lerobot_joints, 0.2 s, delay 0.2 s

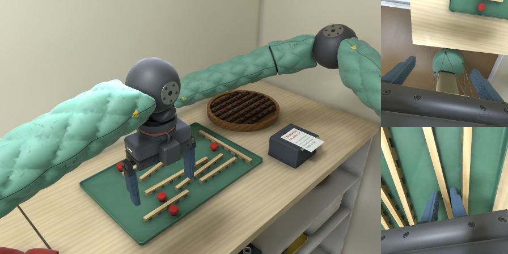R joints 103 23 -117 83 -75 71 -50, 887 -54 32, 0 0 -100, 97 25 0, 23. L joints 113 55 -86 134 -65 97 -99, 507 182 297, 0 0 -100, 0 -100 0, 110. Torso joints 609. Camera 32 442 769, 69 -48 -54, -59 -81 -4
{"right_j1.pos": 103.4, "right_j2.pos": 22.8, "right_j3.pos": -116.5, "right_j4.pos": 82.9, "right_j5.pos": -74.9, "right_j6.pos": 70.8, "right_j7.pos": -49.6, "right_grip.pos": 21, "left_j1.pos": 112.6, "left_j2.pos": 54.8, "left_j3.pos": -85.6, "left_j4.pos": 133.8, "left_j5.pos": -65.1, "left_j6.pos": 97.2, "left_j7.pos": -98.8, "left_grip.pos": 100, "t1.pos": 609.4}

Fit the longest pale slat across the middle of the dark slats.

{"right_j1.pos": 103.1, "right_j2.pos": 22.7, "right_j3.pos": -116.6, "right_j4.pos": 82.8, "right_j5.pos": -75.2, "right_j6.pos": 70.5, "right_j7.pos": -49.6, "right_grip.pos": 21, "left_j1.pos": 112.6, "left_j2.pos": 54.8, "left_j3.pos": -85.6, "left_j4.pos": 133.8, "left_j5.pos": -65.0, "left_j6.pos": 97.2, "left_j7.pos": -98.8, "left_grip.pos": 100, "t1.pos": 609.4}
